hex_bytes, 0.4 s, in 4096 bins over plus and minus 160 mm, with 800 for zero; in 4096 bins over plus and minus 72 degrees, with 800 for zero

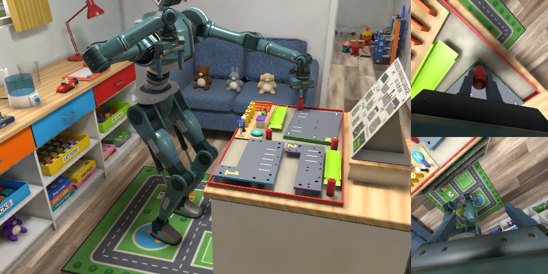R -152 453 1458, -1 100 0, -63 -1 -78, 110. L 450 729 1766, 0 100 0, 99 0 17, 26. Base. Camera 800, -1 46 89, 100 3 0

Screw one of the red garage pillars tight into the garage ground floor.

8008008008008008000008007FF8007F3801A35D5C800800800
